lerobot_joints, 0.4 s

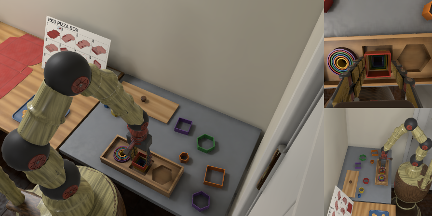R joints 26 -9 45 121 0 22 -17, 329 -143 78, 0 0 -100, -15 -99 0, 59. Torso joints 266. Base. Camera -272 -452 1253, 59 21 -78, 34 -94 0
{"j1.pos": 25.8, "j2.pos": -8.9, "j3.pos": 45.5, "j4.pos": 121.0, "j5.pos": 0.3, "j6.pos": 22.2, "j7.pos": -17.3, "grip.pos": 45, "t1.pos": 265.6, "forward.pos": 0.0, "left.pos": 0.0, "turn_left.pos": 0.0}

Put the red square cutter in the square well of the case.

{"j1.pos": 25.8, "j2.pos": -7.9, "j3.pos": 46.6, "j4.pos": 120.5, "j5.pos": 0.4, "j6.pos": 20.5, "j7.pos": -17.3, "grip.pos": 41, "t1.pos": 265.6, "forward.pos": 0.0, "left.pos": -0.1, "turn_left.pos": 0.0}
